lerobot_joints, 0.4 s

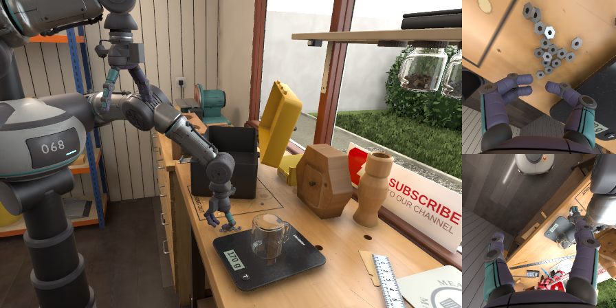R joints 143 -11 56 41 155 106 135, 324 23 357, 0 0 -100, 0 100 0, 83, tips 0 -50 96, 8 49 97, -8 49 97. L joints 106 -13 -24 65 36 -49 153, 426 191 13, 0 0 -100, 99 -12 0, 13, tips 0 13 84, 8 -12 85, -8 -12 84. Torso joints 390. Camera 722 -346 462, -42 83 -37, 89 46 3
{"right_j1.pos": 142.7, "right_j2.pos": -11.4, "right_j3.pos": 55.6, "right_j4.pos": 41.3, "right_j5.pos": 154.8, "right_j6.pos": 105.9, "right_j7.pos": 135.1, "right_grip.pos": 100, "right_thumb_x.pos": 0.0, "right_thumb_y.pos": -49.8, "right_thumb_z.pos": 96.1, "right_index_x.pos": 7.6, "right_index_y.pos": 49.0, "right_index_z.pos": 96.9, "right_middle_x.pos": -7.6, "right_middle_y.pos": 49.0, "right_middle_z.pos": 96.9, "left_j1.pos": 106.3, "left_j2.pos": -12.8, "left_j3.pos": -23.6, "left_j4.pos": 65.3, "left_j5.pos": 35.7, "left_j6.pos": -48.6, "left_j7.pos": 152.6, "left_grip.pos": 16, "left_thumb_x.pos": 0.0, "left_thumb_y.pos": 12.6, "left_thumb_z.pos": 83.8, "left_index_x.pos": 7.6, "left_index_y.pos": -11.8, "left_index_z.pos": 84.6, "left_middle_x.pos": -7.6, "left_middle_y.pos": -11.9, "left_middle_z.pos": 84.3, "t1.pos": 390.1}

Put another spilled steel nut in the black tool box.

{"right_j1.pos": 142.7, "right_j2.pos": -11.4, "right_j3.pos": 55.6, "right_j4.pos": 41.3, "right_j5.pos": 154.8, "right_j6.pos": 105.9, "right_j7.pos": 135.1, "right_grip.pos": 100, "right_thumb_x.pos": 0.0, "right_thumb_y.pos": -49.8, "right_thumb_z.pos": 96.1, "right_index_x.pos": 7.6, "right_index_y.pos": 49.0, "right_index_z.pos": 96.9, "right_middle_x.pos": -7.6, "right_middle_y.pos": 49.0, "right_middle_z.pos": 96.9, "left_j1.pos": 104.2, "left_j2.pos": -12.4, "left_j3.pos": -23.5, "left_j4.pos": 63.8, "left_j5.pos": 35.6, "left_j6.pos": -47.8, "left_j7.pos": 152.5, "left_grip.pos": 16, "left_thumb_x.pos": 0.0, "left_thumb_y.pos": 12.7, "left_thumb_z.pos": 83.8, "left_index_x.pos": 7.6, "left_index_y.pos": -11.4, "left_index_z.pos": 84.5, "left_middle_x.pos": -7.6, "left_middle_y.pos": -12.0, "left_middle_z.pos": 84.3, "t1.pos": 390.1}
